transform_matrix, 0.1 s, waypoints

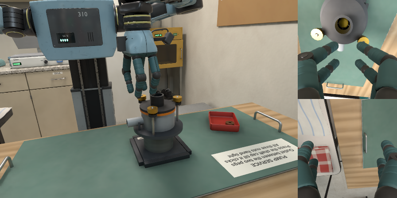R 470 -235 243, 0 0 -100, 0 100 0, 112, tips 19 -66 131, 19 66 131, -19 66 131, -19 -66 131. L 522 199 195, 0 0 -100, 96 28 0, 30, tips 19 23 131, 19 -23 131, -19 -23 131, -19 23 131. Base. Camera 966 146 322, -93 15 -33, 17 98 -4
right matrix: -1.000 0.000 -0.003 0.470 0.000 1.000 0.000 -0.235 0.003 0.000 -1.000 0.243; gripper: 0.112; thumb: 0.019 -0.066 0.131; index: 0.019 0.066 0.131; middle: -0.019 0.066 0.131; ring: -0.019 -0.066 0.131
left matrix: -0.279 0.960 0.004 0.522 0.960 0.279 0.001 0.199 0.000 0.004 -1.000 0.195; gripper: 0.030; thumb: 0.019 0.023 0.131; index: 0.019 -0.023 0.131; middle: -0.019 -0.023 0.131; ring: -0.019 0.023 0.131
base: 0.000 0.000 0.000

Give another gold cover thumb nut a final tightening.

right matrix: -1.000 0.000 -0.001 0.470 0.000 1.000 -0.001 -0.234 0.001 -0.001 -1.000 0.243
left matrix: 0.188 0.982 0.003 0.467 0.982 -0.188 -0.001 0.193 0.000 0.003 -1.000 0.192; thumb: 0.019 0.024 0.131
